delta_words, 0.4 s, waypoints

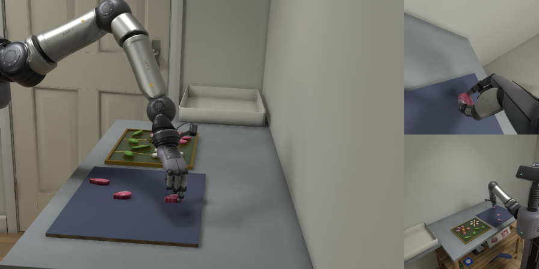R -33 464 1013, 1 100 0, 36 0 -93, 11, tips 13 22 104, 13 55 105, 6 36 54, -8 34 49. Base. Camera 520, 2 30 95, 100 -5 0

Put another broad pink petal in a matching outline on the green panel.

R left 22 away 118 ccw 25 close 11t501510497i501490497m500502498r500502498 B500500500
